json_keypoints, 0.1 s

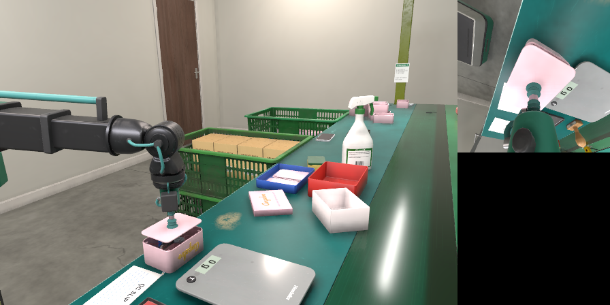R 669 276 69, 0 -2 -100, 76 65 -1, 0. Camera 1119 -194 407, -52 81 -27, 85 52 -4
{"arm": {"points": [669.2, 278.4, 189.0, 661.7, 269.5, 69.1, 677.0, 282.4, 68.9]}}

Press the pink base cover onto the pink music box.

{"arm": {"points": [668.1, 278.5, 184.0, 661.7, 269.5, 64.0, 676.9, 282.4, 63.9]}}
